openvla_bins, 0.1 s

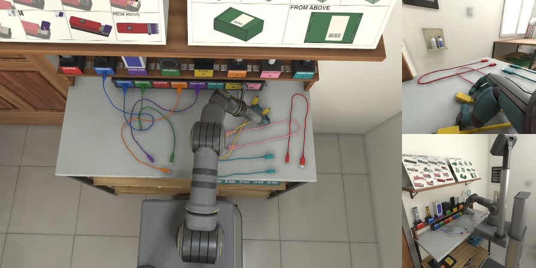R 246 -81 1221, 60 -19 78, 56 79 -24, 14, tips 15 20 90, 14 58 91, 5 36 63. Base. Camera 1145, 0 -29 -96

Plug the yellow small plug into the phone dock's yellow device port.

128 128 128 128 128 128 45 128 128 128 128 128 128 128 128 128 128 128 128
